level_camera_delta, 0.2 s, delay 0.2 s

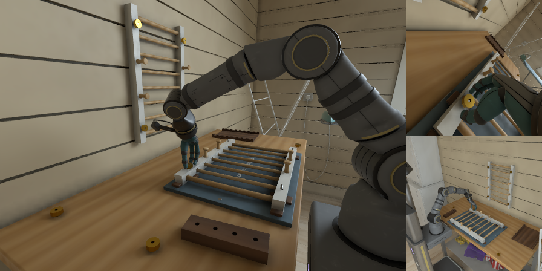R -44 247 610, -5 99 -9, 41 10 91, 37, tips 12 14 104, 20 63 105, 5 64 105. Base. Camera 309, 0 24 97, 100 0 0

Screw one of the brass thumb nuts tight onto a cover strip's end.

R498502503497398500499t500500500i500501500m500500500 B500500500
